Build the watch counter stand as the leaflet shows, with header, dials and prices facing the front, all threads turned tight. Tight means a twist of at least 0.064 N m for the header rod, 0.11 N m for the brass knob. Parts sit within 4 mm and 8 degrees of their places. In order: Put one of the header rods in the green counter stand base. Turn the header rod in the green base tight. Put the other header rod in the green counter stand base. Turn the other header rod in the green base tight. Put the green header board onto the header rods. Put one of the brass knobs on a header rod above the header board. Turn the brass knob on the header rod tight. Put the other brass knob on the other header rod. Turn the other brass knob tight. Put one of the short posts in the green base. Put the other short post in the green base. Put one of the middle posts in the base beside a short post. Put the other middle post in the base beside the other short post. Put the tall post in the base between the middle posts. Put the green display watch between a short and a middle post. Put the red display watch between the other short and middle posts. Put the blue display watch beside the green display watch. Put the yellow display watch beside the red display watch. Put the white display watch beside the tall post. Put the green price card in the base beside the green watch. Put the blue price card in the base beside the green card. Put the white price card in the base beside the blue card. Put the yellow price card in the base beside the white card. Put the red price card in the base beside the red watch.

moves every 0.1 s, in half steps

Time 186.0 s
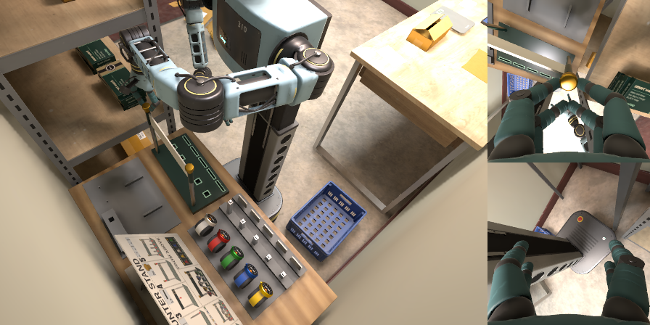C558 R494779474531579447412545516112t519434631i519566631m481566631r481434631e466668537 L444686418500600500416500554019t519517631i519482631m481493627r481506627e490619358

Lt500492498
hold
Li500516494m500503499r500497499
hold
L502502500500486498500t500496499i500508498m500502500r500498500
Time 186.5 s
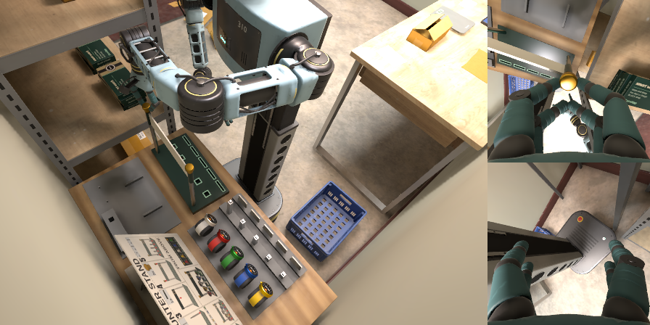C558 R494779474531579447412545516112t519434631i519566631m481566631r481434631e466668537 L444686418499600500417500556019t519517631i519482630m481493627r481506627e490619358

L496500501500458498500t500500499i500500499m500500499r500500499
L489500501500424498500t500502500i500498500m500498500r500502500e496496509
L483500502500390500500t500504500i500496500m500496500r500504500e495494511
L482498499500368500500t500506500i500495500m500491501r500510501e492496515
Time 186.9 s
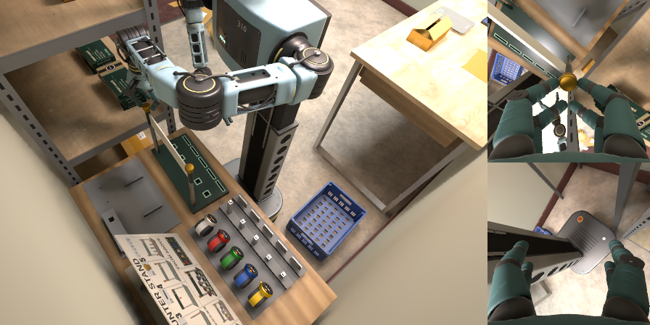C558 R494779475531579447412545516112t519434631i519566631m481566631r481434631e466668537 L442686418500600500403500526025t519520631i519479631m481491628r481508627e490619359

L480498497500354500500i500495500m500489502r500512502e495496511
L481498493500350500500t500502501i500499501m500490503r500511503e495494511
L482498489500348500500m500493502r500508502e496494509
L485498486500348502500t500499500i500501500r500505502e500496502
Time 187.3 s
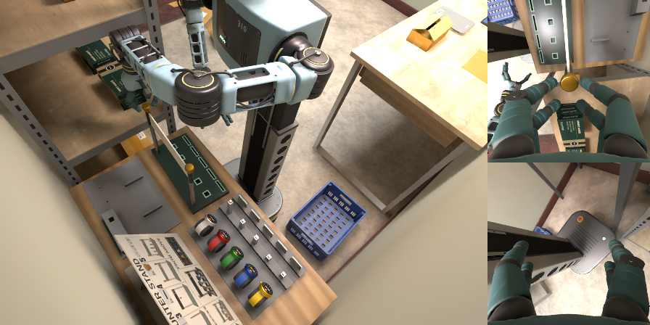C558 R494779474531579447412545516112t519434631i519566631m481566631r481434631e466667537 L439686418501600500415501448032t519524631i519476631m481480630r481520630e489618361

L488500481500350502500m500497501r500503501e500492500
L491500477500350500500r500502501e503494495
L496500476500350500500e506490491
L502498476500348500500e504490493
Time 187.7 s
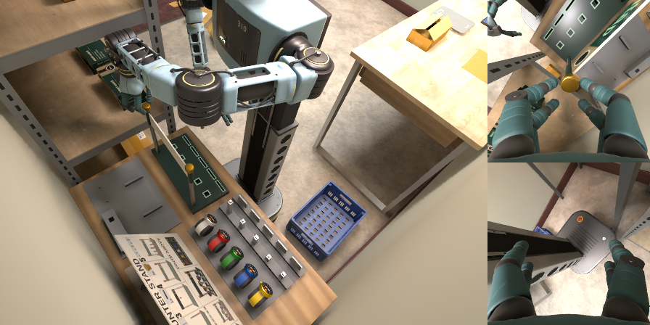C558 R494779474531579447412545516112t519434631i519566631m481566631r481434631e466667537 L437686414500600500491500400031t519523631i519477631m481477631r481523631e489617360

L506498475500348500500e507488487
L512498476500348500500e510486484
L516500479500348500500e510484486
L521498483500348500500
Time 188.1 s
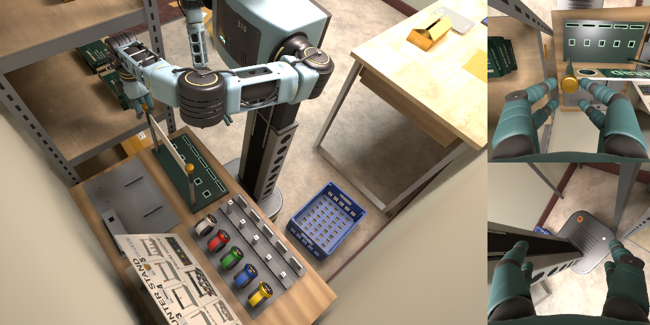C558 R494779474531579447412545516112t519434631i519566631m481566631r481434631e467667537 L438686411500600500560500420031t519523631i519476631m481477631r481523631e491614358

L522498485500348500500
L525498490500348500500e509482490
L526500496500348500500e508482492
L527498501500350500500e507478496
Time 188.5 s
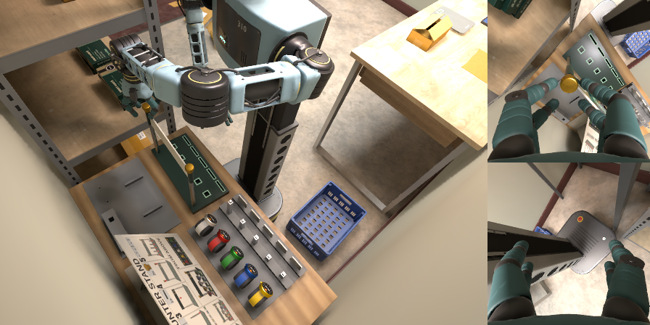C558 R494779474531579447412545516112t519434631i519566631m481566631r481434631e466667537 L441686409500600500600500502031t519523631i519476631m481477631r481523631e493611356

L528500505500350500500e504478501
L524500510500350500500e503476505
L521498514500348500500e500478508
L518498517500358500500t500496500i500504500m500505500r500495500e499480510
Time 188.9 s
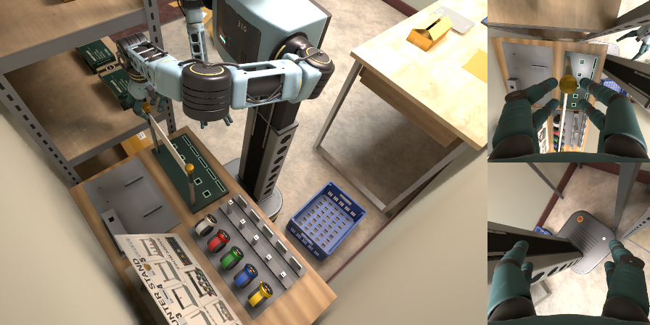C558 R494779474531579447412545516112t519434631i519566631m481566631r481434631e466667537 L445686411500600500566500575030t519523631i519477631m481477631r481523631e493608356

L515498516500376500500e499482510
Lt500496500i500504500m500505500r500495500
L504500499500488500500i500500501m500502500r500498500
L501500490500554500500t500498499i500505498m500505498r500495498
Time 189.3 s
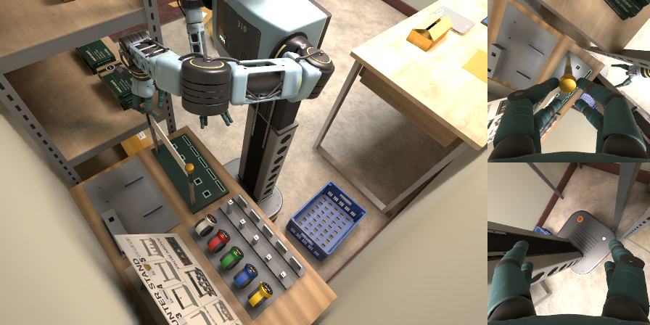C558 R494779475531579447412545516112t519434631i519566631m481566631r481434631e466668537 L445686412500600500535500594024t519519631i519479631m481482631r481518631e493606358

L494500484500606500500t500494498i500513496m500511496r500489496e501518490
L490500483500636500500t500489496i500519493m500517493r500483493e501520490
L485498486500650500500i500518493m500514494r500486494e497522495
L482500489500654500500t500487496i500519493m500510496r500490496e497524497
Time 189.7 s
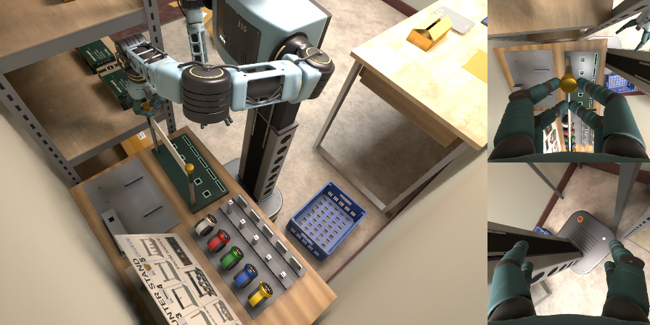C558 R494779474531579447412545516112t519434631i519566631m481566631r481434631e467667537 L444686410500600500582500557020t519518630i519482630m481494627r481506627e493609356

L479500493500656500500e493524502
L478500498502658500500e492520506
L477500502502658500500
L479500509500658500500t500489496i500517494m500506498r500494498
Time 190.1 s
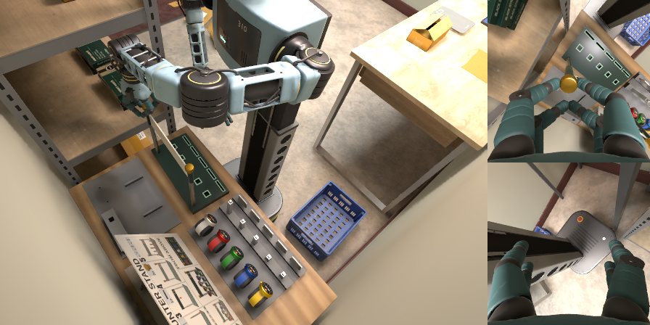C558 R494779474531579447412545516112t519434631i519566631m481566631r481434631e466667537 L440686409500600500597500475019t519517631i519482631m481494627r481506627e492612356

L482500514500658502500i500516494m500505498r500495498
L485500519500658502500t499490496i500515494m500504498r500496498e487514519
L488500522500658500500t499491497i500514495m500503498
L494500525500656500500r500497499
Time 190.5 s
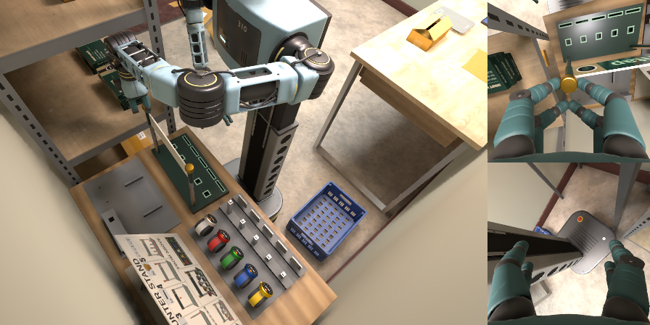C558 R494779474531579447412545516112t519434631i519566631m481566631r481434631e467667537 L437686412500600500533500406020t518518630i519482631m481493627r481506627e490615359

L499500527500656500500
L504500526502656500500t500489496m500505498r500496498e493510513
L510500525502658500500e496508507
L515500522502658500500e497506505
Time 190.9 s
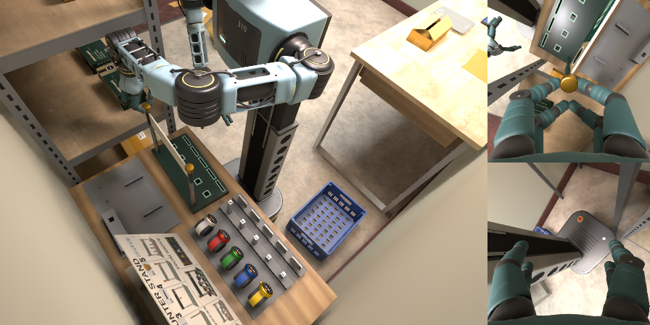C558 R494779474531579447412545516112t519434631i519566631m481566631r481434631e467667537 L437686416501600500450500414020t519518630i519482631m481494627r481506627e489617361

L520500519500658500500e500508500
L523500516500658502500e500502498
L526500511500658500500i500515495r500495498
L527500507502658500500
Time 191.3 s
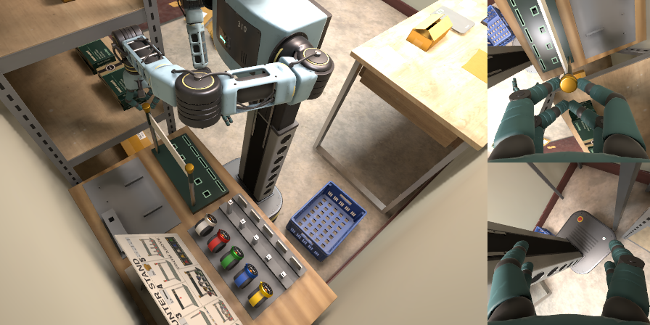C558 R494779474531579447412545516112t519434631i519566631m481566631r481434631e467667537 L440686418500600499402500483020t519518630i519482631m481494627r481506627e489618361

L529500501502656500500
L528500497502646500500e508500484
L524500494500628500500e508498485
L518500494500596500500
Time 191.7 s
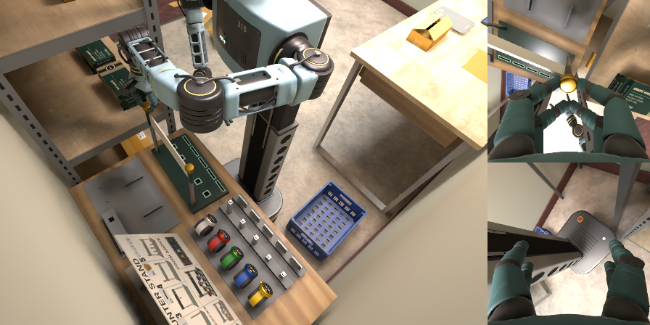C558 R494779474531579447412545516112t519434631i519566631m481566631r481434631e467667537 L444686417500600500418500557020t519517630i519481631m481494627r481506627e490619358

L513500497500558500500
hold
hold
hold
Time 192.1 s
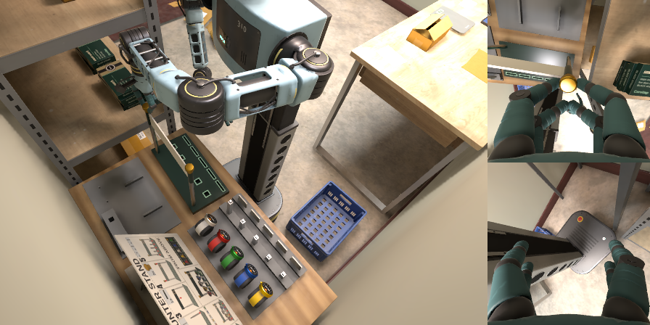C558 R494779474531579447412545516112t519434631i519566631m481566631r481434631e467667537 L444686417500600500429500571020t519517630i519481631m481494627r481506627e491619357

hold
L501500504500470500500t500493498i500512496m500503499r500497499
L496500507500438500500t500498500i500504499m500501500r500499500
L489500510500398500500t500501500i500499500m500499500r500501500
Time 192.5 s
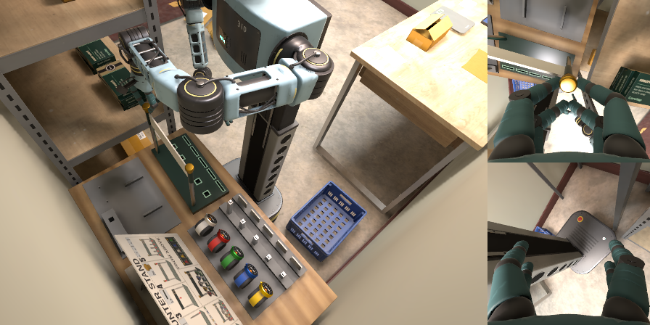C558 R494779474531579447412545516112t519434631i519566631m481566631r481434631e467667537 L444686417500600500421500562021t519518630i519481631m481493628r481507628e490619358

L485500509500368500500t500503500i500497500m500497500r500503500e492496516
L480500505500350500500t500505500i500495500m500495500r500505500e491492518
L478498498500342500500e495492513
L479498493500340502500t500502500i500499500m500492501r500509501e495494511
